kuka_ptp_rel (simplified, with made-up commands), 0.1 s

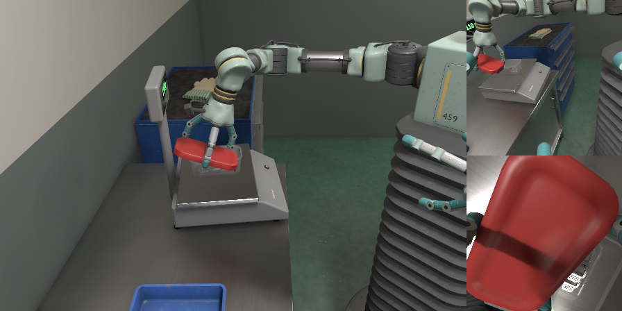R joints 84 64 -72 95 -145 111 -59, 556 -464 1096, 33 -16 -93, -62 -78 -8, 125, tips 0 -72 147, 61 35 147, -61 35 147. L joints 49 25 -15 104 -93 108 -143, 418 60 1230, -30 -94 -16, -91 24 33, 142, tips 0 82 147, 71 -41 147, -71 -41 147. Torso joints 438. Camera 1063 292 1613, -53 -68 -51, -76 64 -5

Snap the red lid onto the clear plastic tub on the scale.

R: PTP_REL {A1 -0.04, A2 0.10, A3 0.02, A4 0.06, A5 0.03, A6 -0.04, A7 0.00}
R: GRIP(110.6)
